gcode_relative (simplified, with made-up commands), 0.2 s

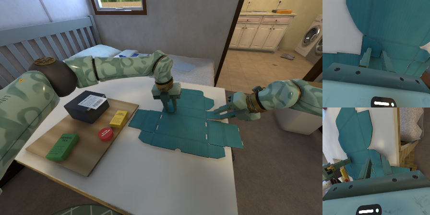R 640 -147 28, 26 58 -77, 0 -80 -60, 29. L 639 62 22, 9 -20 -98, 1 -98 20, 29. Base. Head 14 42. Camera 238 -2 391, 71 20 -67, 25 -97 -2

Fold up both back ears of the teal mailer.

T1 G91 G1 X0.3 Y17.1 Z11.6 A-2.2 B0.7 C0.3 S27.9
T2 G91 G1 X0.0 Y0.0 Z0.0 A0.0 B0.0 C0.0 S28.0
